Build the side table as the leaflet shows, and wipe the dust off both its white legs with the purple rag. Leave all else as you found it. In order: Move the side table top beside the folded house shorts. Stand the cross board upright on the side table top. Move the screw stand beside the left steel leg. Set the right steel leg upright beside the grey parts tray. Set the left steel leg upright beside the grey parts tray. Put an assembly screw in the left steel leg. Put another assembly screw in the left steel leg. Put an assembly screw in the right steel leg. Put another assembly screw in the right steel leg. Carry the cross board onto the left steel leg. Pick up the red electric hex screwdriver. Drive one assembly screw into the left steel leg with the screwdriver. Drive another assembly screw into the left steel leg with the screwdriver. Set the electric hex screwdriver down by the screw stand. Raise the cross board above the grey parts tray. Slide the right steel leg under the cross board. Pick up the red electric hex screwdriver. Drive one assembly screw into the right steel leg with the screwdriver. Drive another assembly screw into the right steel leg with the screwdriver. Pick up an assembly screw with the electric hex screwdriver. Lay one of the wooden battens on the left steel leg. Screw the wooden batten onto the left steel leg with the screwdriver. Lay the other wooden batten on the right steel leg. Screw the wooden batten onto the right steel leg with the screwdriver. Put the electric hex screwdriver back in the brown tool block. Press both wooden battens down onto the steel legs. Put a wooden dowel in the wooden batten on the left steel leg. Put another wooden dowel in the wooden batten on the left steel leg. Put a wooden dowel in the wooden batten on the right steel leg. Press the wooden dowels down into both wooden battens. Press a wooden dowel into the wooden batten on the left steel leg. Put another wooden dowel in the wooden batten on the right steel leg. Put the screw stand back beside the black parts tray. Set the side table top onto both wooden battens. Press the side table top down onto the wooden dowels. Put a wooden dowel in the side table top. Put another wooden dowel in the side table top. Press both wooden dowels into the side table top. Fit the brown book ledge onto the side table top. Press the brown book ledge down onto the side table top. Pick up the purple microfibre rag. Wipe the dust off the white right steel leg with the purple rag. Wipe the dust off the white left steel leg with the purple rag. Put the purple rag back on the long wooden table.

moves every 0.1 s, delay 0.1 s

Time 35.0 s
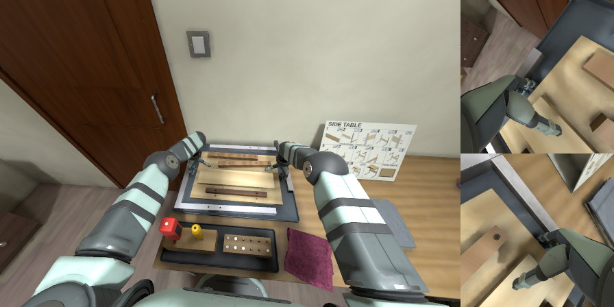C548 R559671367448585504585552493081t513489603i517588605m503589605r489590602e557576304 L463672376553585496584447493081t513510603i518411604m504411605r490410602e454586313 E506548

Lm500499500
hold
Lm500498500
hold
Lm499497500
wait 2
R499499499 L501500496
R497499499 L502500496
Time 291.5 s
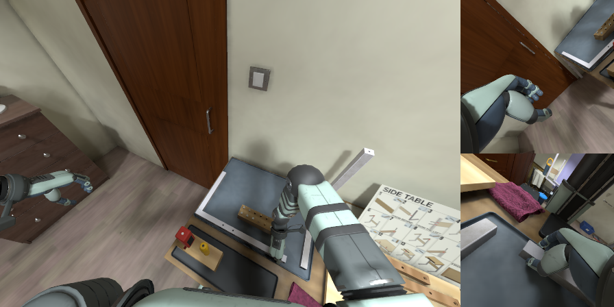C548 R557701280527595486454500411008t512527603i512559605m505537554r492534549e550587304 L392605303499600501457500410030t512482605i518439606m503440606r490438603e377577223 E506548

hold
R500498499
R500495499r500501499
R500487499501500502500
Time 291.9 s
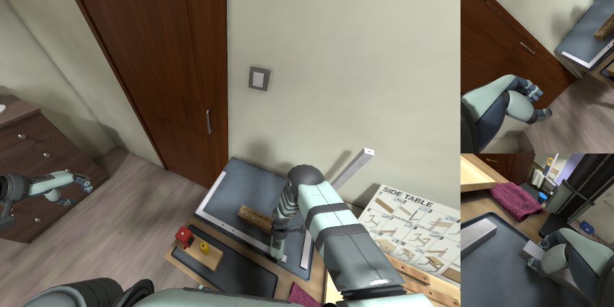C548 R557701280527595486454500411008t512527603i512559605m505538553r492535548e550587304 L392605303499600501457500410030t512482605i518439606m503440606r490438603e377577223 E506548

R501475500502500504500
R502466500503500505500
R502461499504500506500
R501459498504500506500
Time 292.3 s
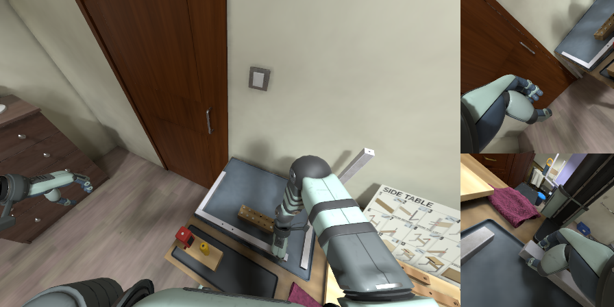C548 R557689280521597489453500412008t512527603i512559605m505538553r492535547e551572305 L392605303500600501457500410030t512482605i518439606m503440606r490438603e377577223 E506548

R500459499503499506500
R498459501503499506500e506459492
R495460502503500507500e507460490
R493460503504500507500e504461487
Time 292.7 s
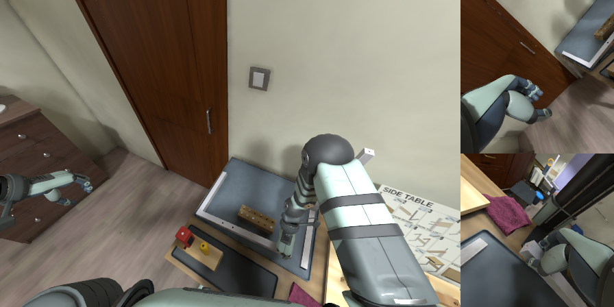C548 R555672281512599494454500411008t512527603i512559605m505538553r492535547e553554302 L392605303500600501457500410030t512482605i518439606m503440606r490438603e377577223 E506548

R493460503504500507500
R492461503503500507500
R491461504503500507500
R490462505504500506500
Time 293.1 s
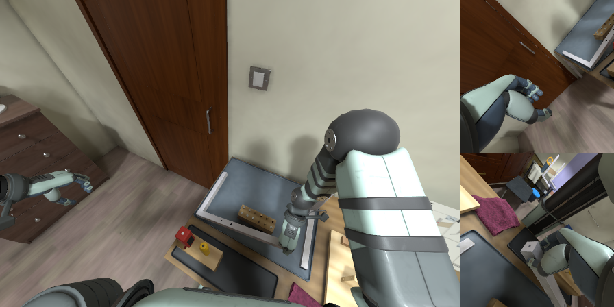C548 R551654283502600499454500411008t512527603i512559605m505538553r492535547e554537294 L392605303500600501457500410030t512482605i518439606m503440606r490438603e377577223 E506548

R487463506504500507500
R484464507503500507500
R483465509504500507500
R482466509504500507500t508539475r500501499
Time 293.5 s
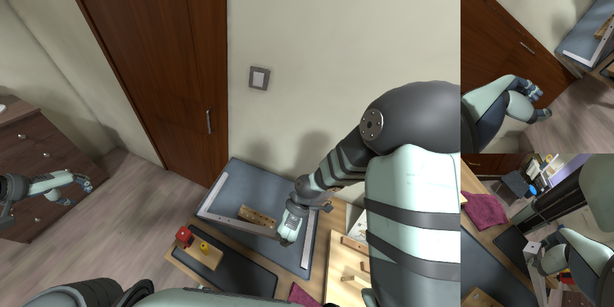C548 R544639287492600504454500411008t511527603i512559605m505538553r492535547e556525284 L392605303500600501457500410030t512482605i518439606m503440606r490438603e377577223 E506548

R482467509504500507500
R481468510504500507500
R479469511504501508500
R477471512504501508500
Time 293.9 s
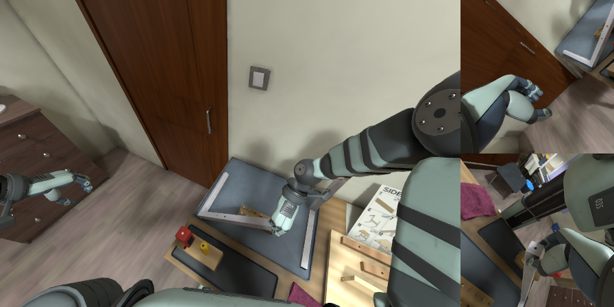C547 R535625292482598509454500411008t512527603i512559605m505538553r492536547e559517276 L392605303500600501457500410030t512482605i518439606m503440606r490438603e377577223 E506548

R475473512504500507500
R474474513504500507500
R473475513504500507500
R473476514504500508500
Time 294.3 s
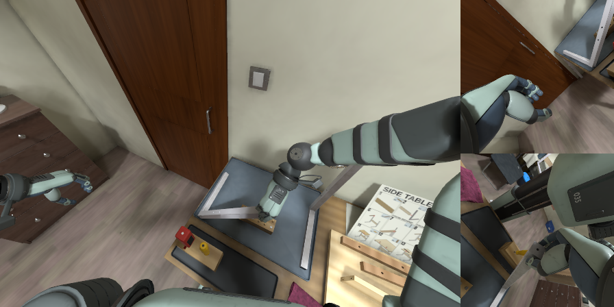C547 R523613298473595514454500411009t513527603i513559605m506538553r492536547e562515273 L392605304499600501457500410030t512482605i518439606m503440606r490438603e377577223 E506548

R472478514504500508500
R471481515504501508500
R469483515504501508500
R468484516504500508500
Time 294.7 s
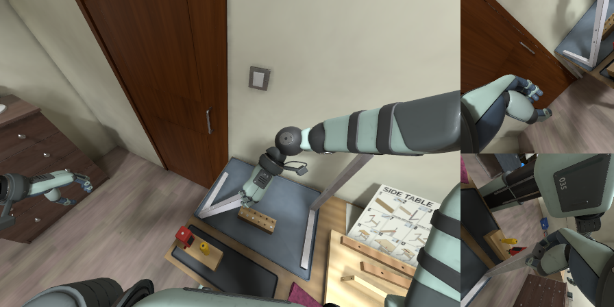C547 R510604305463591519454500411008t512527603i513559605m505538553r492536547e563517275 L392605304499600501457500410030t512482605i518439606m503440606r490438603e377577224 E506548

R468485516504500507500
R469487517504501507500
R470488518503501508500
R471488520503501508500
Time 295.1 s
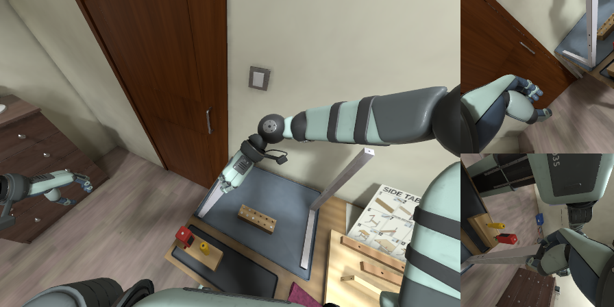C547 R497599312455586523454500411008t512528603i513559605m505538553r492536547e562520279 L392605304499600501457500410030t512482605i518439606m503440606r490438603e377577223 E506548

R472490522502500508500
R472490524502500508500
R473490524502501508500
R477489524501501508500
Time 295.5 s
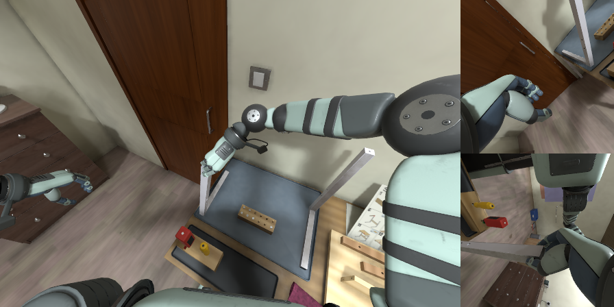C548 R483595322446580525454497411008t512528603i513559605m505538553r492536547e558527286 L392605303499600501457500410030t512482605i518439606m503440606r490438603e378577223 E506548

R484488525499501507500
R493486527497500506500
R505482529495500506500
R513478528495501505500
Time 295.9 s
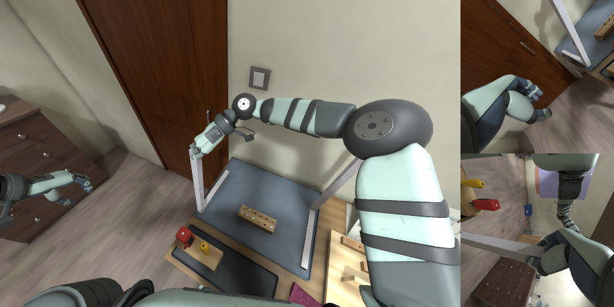C548 R475590334439575524454491411008t513528603i513559605m505538553r492536547e557539295 L392605303500600501457500410030t512482605i518439606m503440606r490438603e378577223 E506548

R514473522495501504500
R511468514496500503500
R506463506498500502500
R502460500
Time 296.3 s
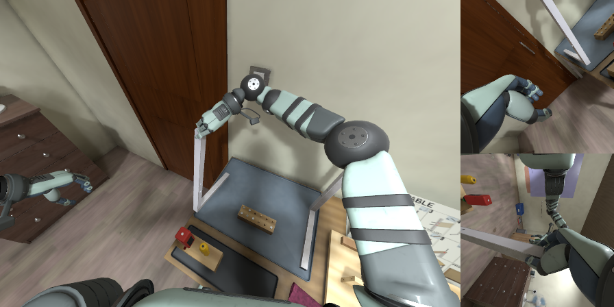C548 R480577344435574518455482413008t516528603i512559605m505538553r492536547e557552300 L392605303499600501457500410030t512482605i518439606m503440606r490438603e377577222 E506548

R501461497 L501499498
R502469497t503538476i513450464
R502480498
R502490498
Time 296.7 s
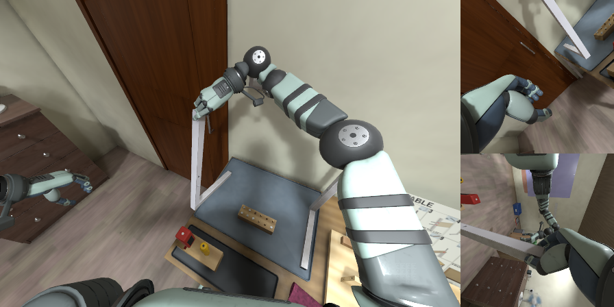C548 R480563345435573519455482413008t516528603i512559605m505538553r492536547e555550300 L392605303500600501457500410030t512482605i518439606m503440606r490438603e378577223 E506548

R502495498
Rt502538476i513450463
R501498497
hold
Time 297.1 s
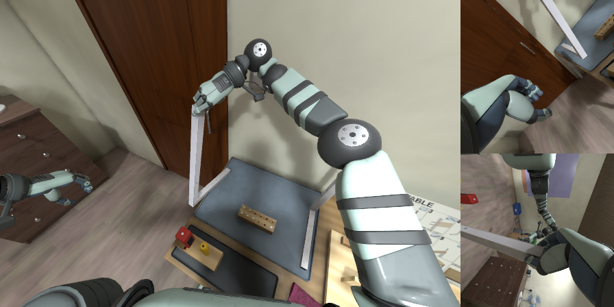C548 R480562345435573519455482413008t516528603i512559605m505538553r492536547e554550300 L392605303499600501457500410030t512482605i518439606m503440606r490438603e378577223 E506548

hold
hold
hold
Rt501538476i512449463
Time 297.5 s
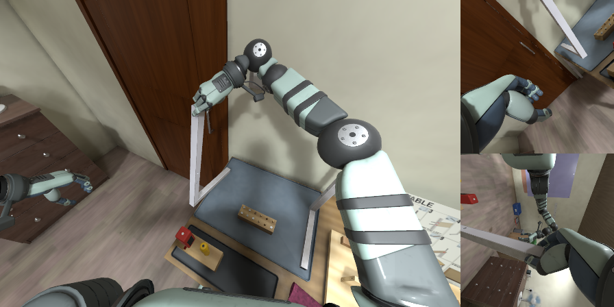C548 R480562345435573519455482413008t516528603i512559605m505538553r492536547e554550300 L392605303500600501457500410030t512482605i518439606m503440606r490438603e378577223 E506548

R502498497
R502498496
hold
R502498497500500501500
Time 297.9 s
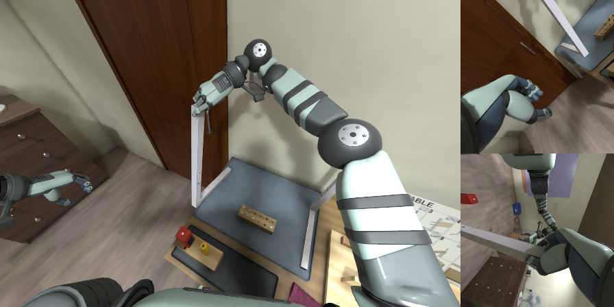C548 R480562345435573519455482413008t515528603i512559605m505538553r492536547e554549300 L392605303500600501457500410030t512482605i518439606m503440606r490438603e378577223 E506548

R502498497
R502498497
hold
R503498497500502501500
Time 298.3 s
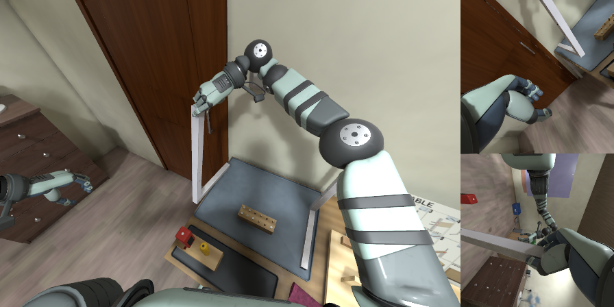C548 R480562345434573518455481413008t513528603i513559605m505538553r492536547e555549300 L392605303500600501457500410030t512482605i518439606m503440606r490438603e378577223 E506548

R504497497500504501500
R507496497501508501500
R510494496502513501500t502537477i511449462
R513494496502517502500
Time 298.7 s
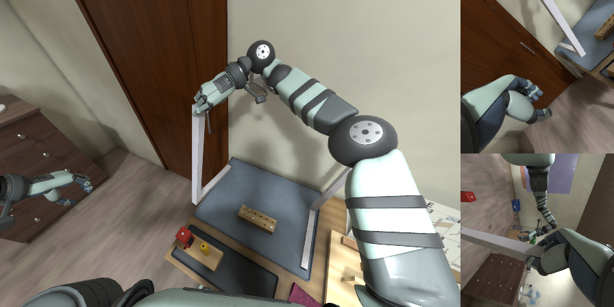C548 R481561345435573523449481416008t514528603i513560605m505538553r492536547e559546298 L392605303500600501457500410030t512482605i518439606m503440606r490438603e378577223 E506548

R515494496501519502500
R514493497499519500500
R513493498497518498500e511475477
R511494500494518496500e507481480
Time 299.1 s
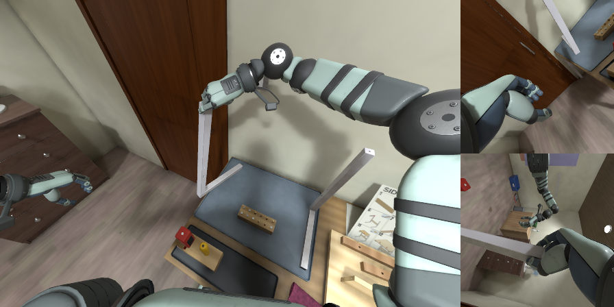C548 R487559345445573541426481435008t511528603i513559605m505538553r492536547e569527285 L392605303499600501457500410030t512482605i518439606m503440606r490438603e377577223 E506548

R511494500493517496500
R511493500492517496500
R511492500491516496500
R510492500490516496500t507537477
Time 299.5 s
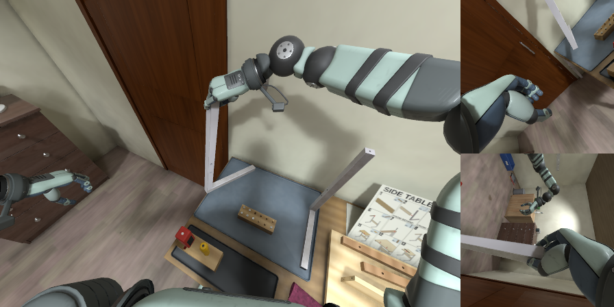C548 R492558346462581544411480459008t510528603i513559605m505538553r492536547e570521277 L392605303500600501457500410030t512482605i518439606m503440606r490438603e377577223 E506548

R509493500489516496500
R508494501489515497500
R508493502489515498500
R508493502489515499500
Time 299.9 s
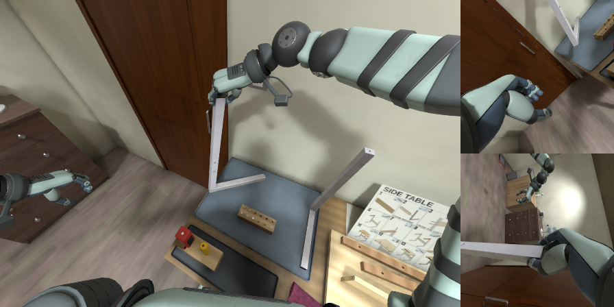C548 R495556347475589539404480482008t510528603i513559605m505538553r492536547e569518275 L392605303499600501457500410030t512482605i518439606m503440606r490438603e377577223 E506548

R507493503489516499500
R507494503488516500500t509537477i511449463
R506494503488515501500
R506494503489515502500
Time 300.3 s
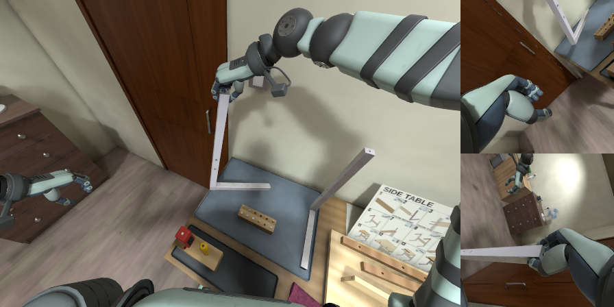C548 R499554349484595525403481512008t510528603i513559605m505538553r492536547e567517274 L392605303499600501457500410030t512482605i518439606m503440606r490438603e377577223 E506548

R506494504489515503500
R505493504489516504500
R504494505489516504500
R504494505489515505500
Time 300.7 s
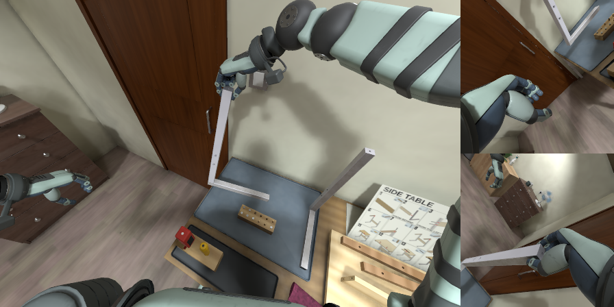C548 R500553351484598512409481538008t511528603i513559605m505538553r492536547e566517274 L392605303499600501457500410030t512482605i518439606m503440606r490438603e377577223 E506548

R504495505490515506500
R504494506491515507500
R503494506491515508500
R502494505491516508500
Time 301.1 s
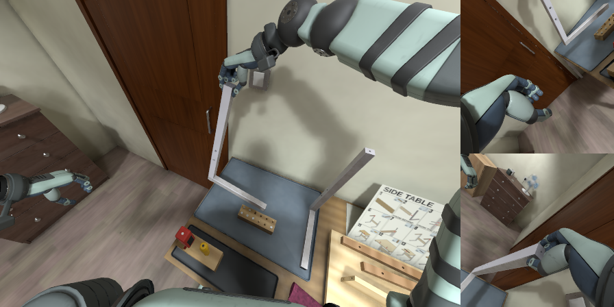C548 R501551354477597502423481560008t510528603i513559605m505538553r492536547e567518275 L392605303500600501457500410030t512482605i518439606m503440606r490438603e377577223 E506548

R502495505491516509500
R502495506492515509500
R502495506493515510500
R501494506494516511500t509538476i512450463
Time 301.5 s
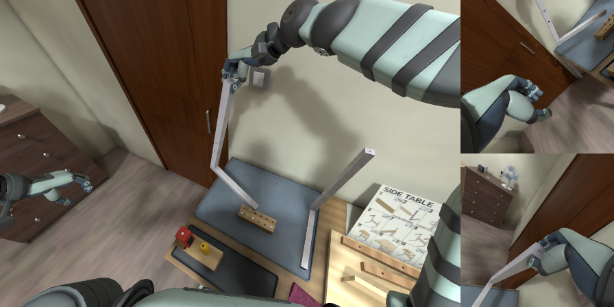C548 R501550357464593496442481579008t510528603i513559605m505538553r492536547e568519276 L392605303500600501457500410030t512482605i518439606m503440606r490438603e377577223 E506548

R501495506494516511500
R500494506495515511500
R499495506496515511500
R499495506497515511500
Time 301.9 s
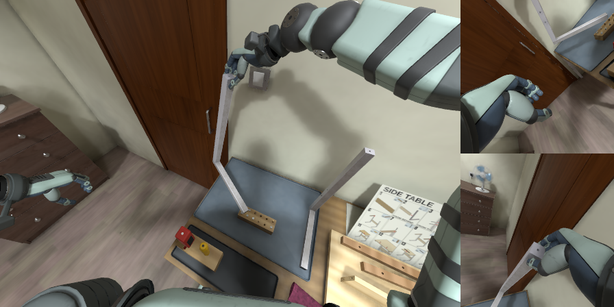C548 R500548360451587498462481591008t510528603i512559604m505538553r492536547e570519276 L392605303499600501457500410030t512482605i518439606m503440606r490438603e377577223 E506548

R500495506498515512500
R500495505498515512500
R500496504499513510500
R500496502499509507500t510538476
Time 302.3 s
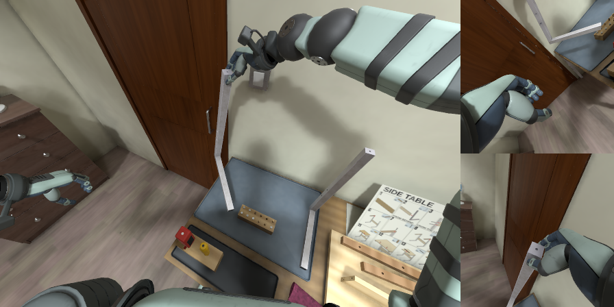C548 R498547365436577508490481598008t510528603i512559604m505538553r492536547e571519275 L392605303500600501457500410030t512482605i518439606m503440606r490438603e377577223 E506548

R500497501500505504500
R501498499500503502500
R501498498500501501500
hold
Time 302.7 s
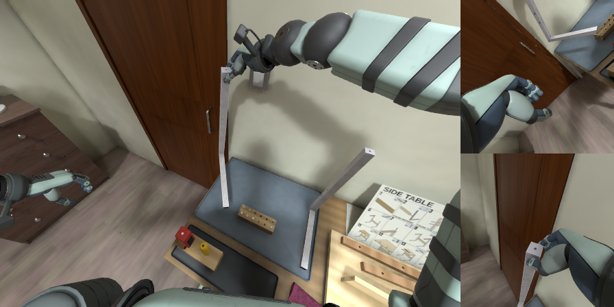C548 R498547366433573513499482598008t511528603i512559604m505538553r492536547e571519275 L392605303500600501457500410030t512482605i518439606m503440606r490438603e377577223 E506548

hold
hold
R502501498e501505503 L501502498e500503501
R502507498e501512503 L501509498e500509501
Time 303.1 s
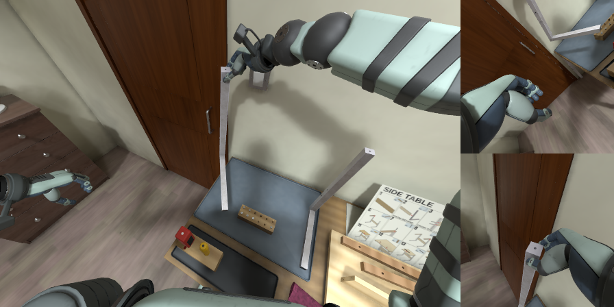C548 R498546366433573513499482598008t512528603i512559604m505538553r492536547e571519275 L392605303499600501457500410030t512482605i518439606m503440606r490438603e377577223 E506548

R502515498e500518502 L501516499e500516501
R502521498e500521501 L501522499e500520500
R501524498e500522502 L501524498e500521499
R501521498e500521502 L501522498e500521500
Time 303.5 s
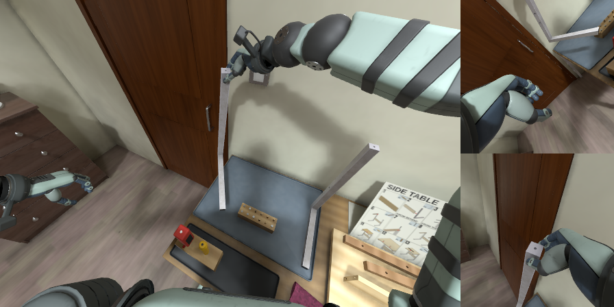C548 R498548366433573513499482598008t512528603i512559604m505538553r492536547e572521276 L392606303500600500457500410030t512482605i518439606m503440606r490438603e378578222 E506548

R502517497e499520501 L501518498e500519501
R502516497e499520500 L501518498e500519502
R502518498t510538476i514450464e499521501 L501519498e500520502
R502517498e499521501 L501518499e499520502
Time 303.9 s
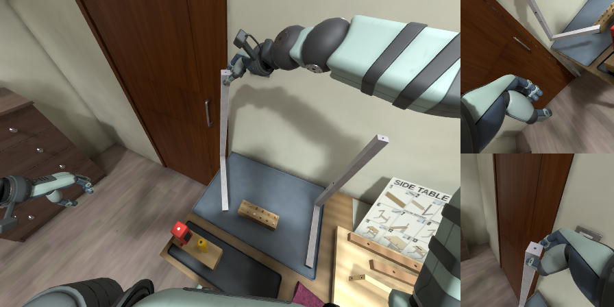C548 R498548366433573513499482598008t512528603i512559604m505538553r492536547e572521276 L392607303499600501457500410030t512482605i518439606m503440606r490438603e378579222 E506548

R501518498e499521501 L501519499e500520502
R501517498e499521501 L502519499e500520501
R501517498e498521501 L501518498e500520502
R502513498e497520500 L501514498e499519504
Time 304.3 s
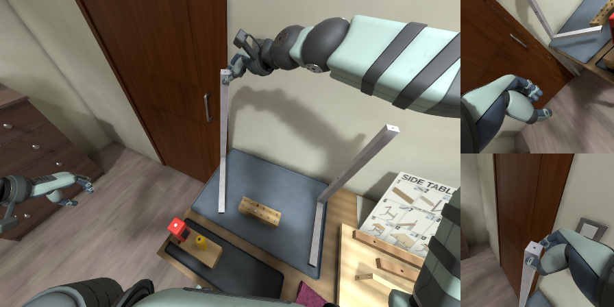C548 R498548366433573513499481598008t515527603i512559604m505538553r492536547e572521276 L392606303500600501457500410030t512482605i518439606m503440606r490438603e378578222 E506548

R502506498e498514501 L501507499e499513504
Rt504538476e499506501
hold
hold
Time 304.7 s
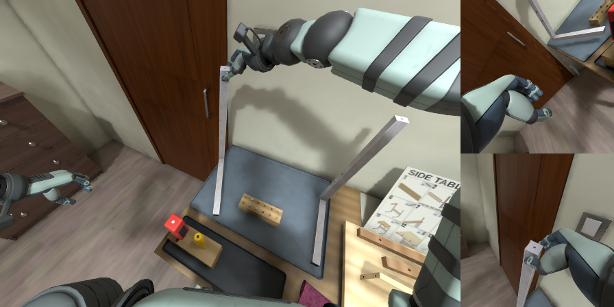C548 R498546366433573513499482598008t515527603i512559604m505538553r492536547e572520276 L392604303500600501457500410030t512482605i518439606m503440606r490438603e377577223 E506548

L501500498
hold
R501499499
R502500500500500499500
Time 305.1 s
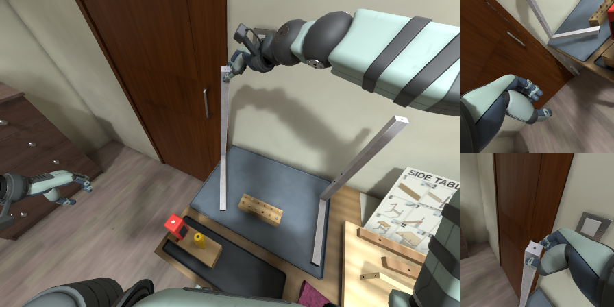C548 R498546366433573513499481598008t513528603i512559604m505538553r492536547e572520276 L392605303499600501457500410030t512482605i518439606m503440606r490438603e377577223 E506548

R502503503500500497500
R503506506500501495500
R503509506500501495500
R502511503
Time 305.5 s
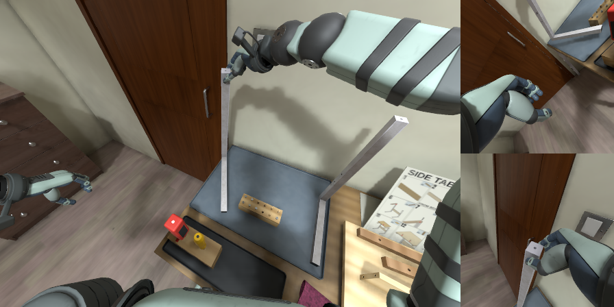C548 R498549368438577513498482598008t513528603i512559604m505538553r492536547e568520277 L392605303499600501457500410030t512482605i518439606m503440606r490438603e377577223 E506548

R502512503500500499500
R503511507499500500500
R502510512498500501500
R502510516497500500500
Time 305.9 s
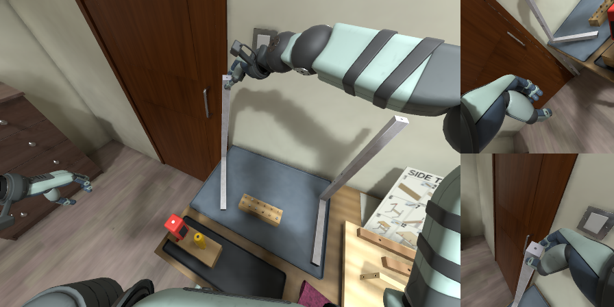C548 R499555372439578512498483598008t513528603i512559604m505538553r492536547e567523281 L392605303499600501457500410030t512482605i518439606m503440606r490438603e377577223 E506548

R502510516497500500500
R502508514
R503508511499500501500
R502508510498500500500
